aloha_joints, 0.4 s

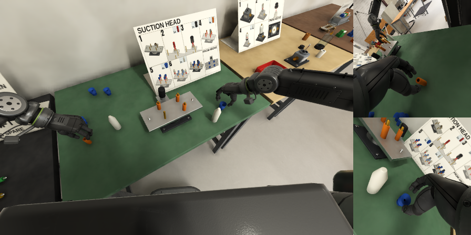R joints 98 68 -116 111 86 -35 0, 495 -244 50, 0 0 -100, 74 68 0, 41, tips 13 12 104, 20 66 106, 5 67 105, -8 34 55, -18 33 50. L joints 97 90 -113 112 121 -64 -80, 358 339 52, 0 0 -100, -1 100 0, 27, tips 13 -20 104, 20 -59 106, 6 -59 105, -8 -34 55, -18 -32 50. Torso joints 703. Base. Camera 123 -4 510, 54 -4 -84, -7 -100 0
[1.700, 1.577, -1.972, 1.959, 2.119, -1.126, -1.399, 0.34, 0.013, -0.020, 0.104, 0.020, -0.059, 0.106, 0.006, -0.059, 0.105, -0.008, -0.034, 0.055, -0.018, -0.032, 0.050, 1.712, 1.194, -2.020, 1.942, 1.497, -0.608, 0.004, 0.51, 0.013, 0.012, 0.104, 0.020, 0.066, 0.106, 0.005, 0.067, 0.105, -0.008, 0.034, 0.055, -0.018, 0.033, 0.050, 0.703, 0.000, 0.000, 0.000]

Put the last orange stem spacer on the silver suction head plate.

[1.680, 1.568, -1.985, 1.955, 2.116, -1.097, -1.413, 0.32, 0.013, -0.021, 0.104, 0.020, -0.057, 0.106, 0.006, -0.057, 0.105, -0.008, -0.033, 0.055, -0.018, -0.032, 0.050, 1.712, 1.194, -2.020, 1.941, 1.497, -0.608, 0.004, 0.51, 0.013, 0.012, 0.104, 0.020, 0.066, 0.106, 0.005, 0.067, 0.105, -0.009, 0.033, 0.056, -0.018, 0.033, 0.049, 0.703, 0.000, 0.000, 0.000]
